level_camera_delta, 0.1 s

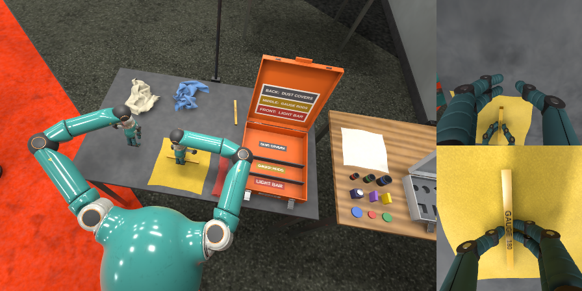R -137 1106 492, 1 100 0, -19 0 -98, 11, tips 0 -15 146, 12 14 147, -12 13 147. L -364 1021 553, 1 100 0, 16 0 99, 20, tips 0 19 146, 12 -18 146, -12 -18 147. Base. Camera 1124, 4 89 46, 100 -5 0

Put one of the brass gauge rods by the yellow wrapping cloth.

R500500500500500500504t500498500i500503500m500504500 L500500500500500500499t500501500i500500500m500500500 B500500500
